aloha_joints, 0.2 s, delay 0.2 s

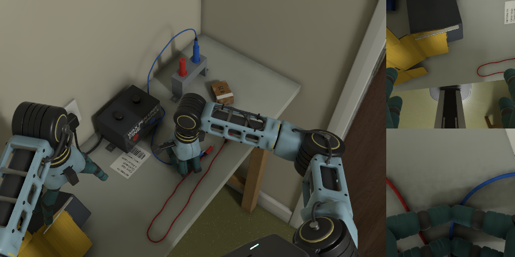R joints 50 55 -52 92 74 -89 47, 507 -300 -2, 4 13 -99, 95 -31 0, 0, tips 19 -5 109, 19 7 110, -19 6 109, -19 -6 109. L joints 121 6 -101 63 -60 97 -33, 498 -1 269, 0 0 -100, 0 -100 0, 112, tips 19 66 131, 19 -66 131, -19 -66 131, -19 66 131. Torso joints 653. Base. Camera 26 138 1093, 41 -41 -82, -71 -70 0
[2.107, 0.105, -1.760, 1.108, -1.039, 1.699, -0.584, 1.00, 0.019, 0.066, 0.131, 0.019, -0.066, 0.131, -0.019, -0.066, 0.131, -0.019, 0.066, 0.131, 0.879, 0.968, -0.901, 1.608, 1.297, -1.549, 0.818, 0.00, 0.019, -0.005, 0.109, 0.019, 0.007, 0.110, -0.019, 0.006, 0.109, -0.019, -0.006, 0.109, 0.653, 0.000, 0.000, 0.000]

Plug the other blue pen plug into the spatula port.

[2.106, 0.104, -1.760, 1.107, -1.039, 1.700, -0.584, 1.00, 0.019, 0.066, 0.131, 0.019, -0.066, 0.131, -0.019, -0.066, 0.131, -0.019, 0.066, 0.131, 0.923, 0.887, -0.916, 1.502, 1.268, -1.560, 0.786, 0.00, 0.019, 0.008, 0.097, 0.019, -0.013, 0.090, -0.019, -0.012, 0.091, -0.019, 0.013, 0.091, 0.653, 0.000, 0.000, 0.000]
